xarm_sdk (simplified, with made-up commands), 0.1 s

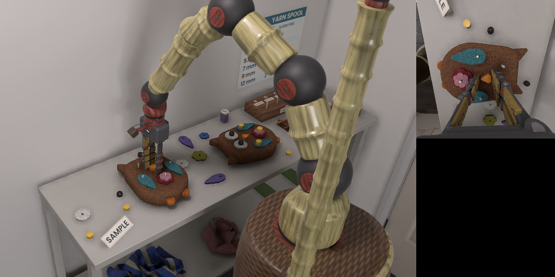R 604 -44 81, 0 0 -100, 98 -18 0, 33. Base. Camera -203 863 1085, 45 -67 -59, -80 -59 7
arm.set_servo_cartesian([604.5, -43.6, 81.0, 180.0, -0.3, 79.7])
arm.set_gripper_position(213)
base.move(0.0, 0.0, 0.0)

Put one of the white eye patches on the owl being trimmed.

arm.set_servo_cartesian([605.0, -44.0, 85.3, 180.0, -0.2, 79.7])
arm.set_gripper_position(393)
base.move(0.1, -0.1, 0.0)
